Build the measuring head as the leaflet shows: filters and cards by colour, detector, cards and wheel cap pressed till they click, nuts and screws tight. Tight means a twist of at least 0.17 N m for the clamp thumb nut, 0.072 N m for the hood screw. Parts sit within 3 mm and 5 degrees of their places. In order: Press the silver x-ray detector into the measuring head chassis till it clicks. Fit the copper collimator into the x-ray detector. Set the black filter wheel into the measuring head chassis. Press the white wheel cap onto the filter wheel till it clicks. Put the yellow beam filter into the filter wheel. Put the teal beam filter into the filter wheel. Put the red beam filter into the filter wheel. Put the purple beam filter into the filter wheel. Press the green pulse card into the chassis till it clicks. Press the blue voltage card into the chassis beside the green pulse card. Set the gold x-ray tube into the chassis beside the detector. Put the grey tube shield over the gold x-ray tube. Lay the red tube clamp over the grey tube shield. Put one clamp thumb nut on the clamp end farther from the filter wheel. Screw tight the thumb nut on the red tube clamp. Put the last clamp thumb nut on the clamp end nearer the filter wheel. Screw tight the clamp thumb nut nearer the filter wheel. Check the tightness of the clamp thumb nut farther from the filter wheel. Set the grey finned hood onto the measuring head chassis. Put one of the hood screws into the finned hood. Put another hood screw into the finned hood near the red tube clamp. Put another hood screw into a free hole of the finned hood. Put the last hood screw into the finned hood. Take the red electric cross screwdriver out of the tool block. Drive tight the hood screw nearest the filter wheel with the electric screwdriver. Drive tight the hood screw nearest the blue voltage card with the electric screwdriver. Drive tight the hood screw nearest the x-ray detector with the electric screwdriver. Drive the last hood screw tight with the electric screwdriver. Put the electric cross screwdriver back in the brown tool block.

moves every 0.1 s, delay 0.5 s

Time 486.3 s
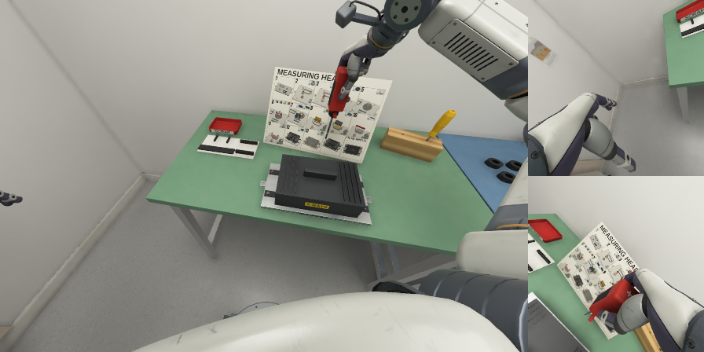C549 R563554382500600501498499600034t529521624i522571626m506568625r489543556l478541551e620540304 L370582292500600500542500409096t515512623i523394624m507394626r490459566l478461559e366566195 E487549

R550490514500506500500
R550490514501507499500
R549490515501507499500
R549490515500506500500
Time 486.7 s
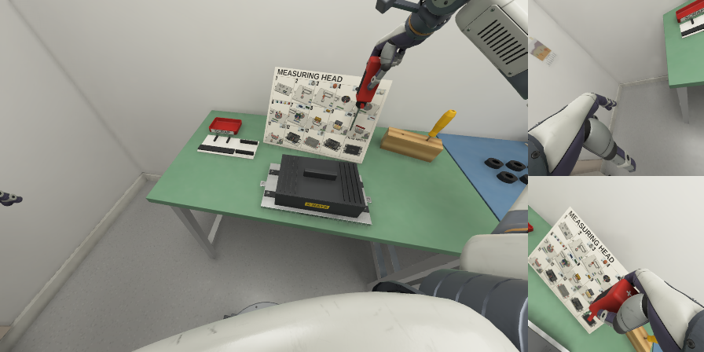C549 R582551387500600502506498600033t532521624i523571626m506567625r489543556l478541551e623541301 L370582292500600500542500409096t515512623i523394624m507394626r490459566l478461559e366566195 E487549

R549490515500506500500
R550491515501506499500
R549494514501506499500i498478493m499485493e488487510
R547502513500506499500
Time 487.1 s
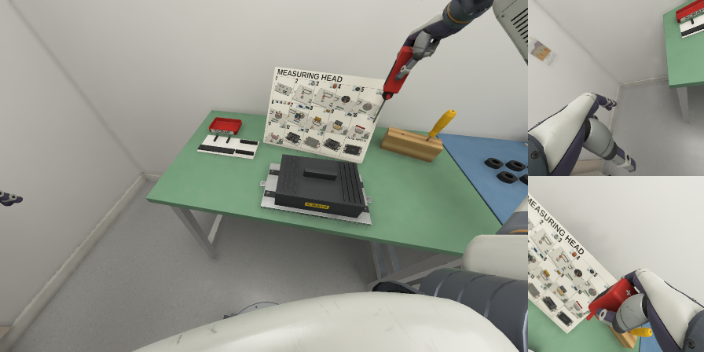C549 R605547394500600501516498599032t533521623i523570626m506566625r489543556l478541551e622540301 L370582292500600500542500409096t515512623i523394624m507394626r490459566l478461559e366566195 E487549

R542512512500506499500
R531524510501504499500
R520531508501503499500
R511535504
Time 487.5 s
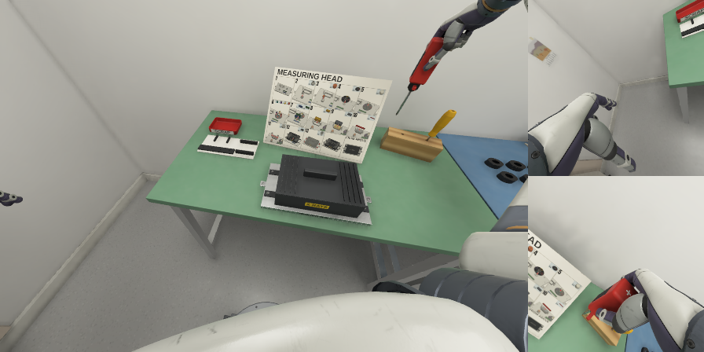C549 R626544400500600501524499597032t534521623i523570626m506566625r489543556l478541551e618536305 L370582292500600500542500409096t515512623i523394624m507394626r490459566l478461559e366566195 E487549

R505534502
R502529500
R499521500
R498510499
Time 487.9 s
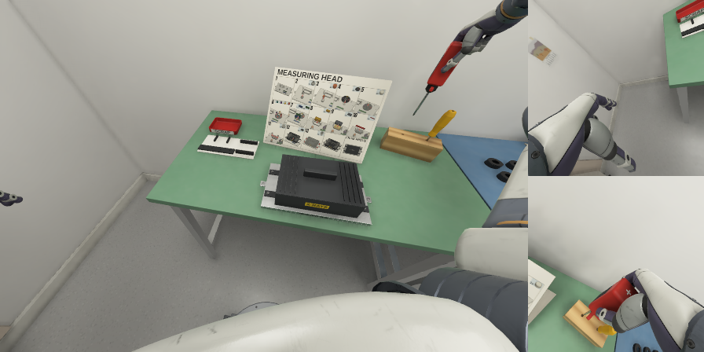C549 R643552405501600501531499595031t534522623i521571626m505566624r489543556l478541551e615537309 L370582292500600499542500409096t515512623i523394624m507394626r490459566l478461559e366566195 E487549

R499502499
hold
hold
R500500500500498501500
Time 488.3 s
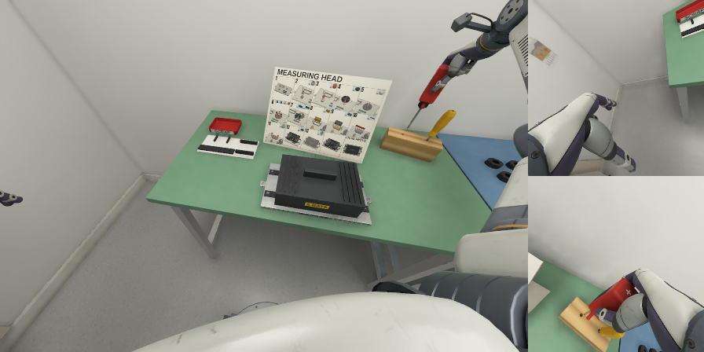C549 R645566406501600501532498595031t534522623i521571626m505566624r489543556l478541551e619544306 L370582292500600500542500409096t515512623i523394624m507394626r490459566l478461559e366566195 E487549

R501501500500495501500
R502503501500492502500
R502503501501491502500
R502504501501492501500
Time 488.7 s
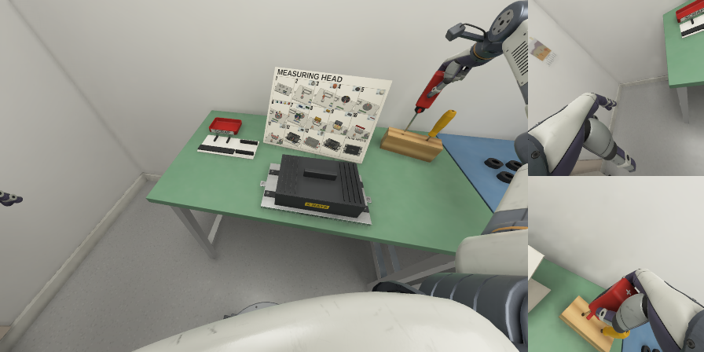C549 R645568406501600501532498595031t534522623i521571626m505566624r489543556l478541551e619544305 L370582292500600500542500409096t515512623i523394624m507394626r490459566l478461559e366566195 E487549

R501504500500493501500
R500504500t492538485m500486494
R500505500
R500505499
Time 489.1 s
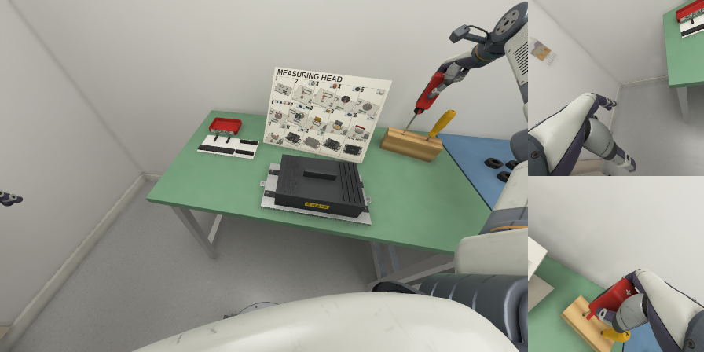C549 R645569406499600502522499597031t534522623i521571626m505566624r489543556l478541551e618544307 L370582292500600500542500409096t515512623i523394624m507394626r490459566l478461559e366566195 E487549

R500504499
R500502499
hold
R499499500500499500500
